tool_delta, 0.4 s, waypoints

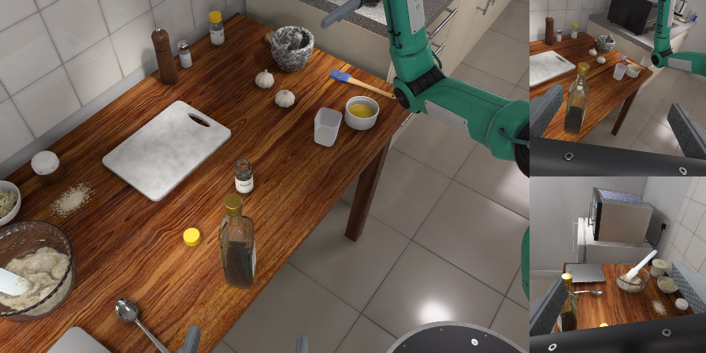R 62 428 698, -76 17 -62, -64 -34 69, 110. L -24 513 158, 15 24 96, 99 -11 -13, 110. Camera 939, -1 80 60, 100 1 0

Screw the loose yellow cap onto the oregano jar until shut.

R482494522503492498456 L490503521502498500470
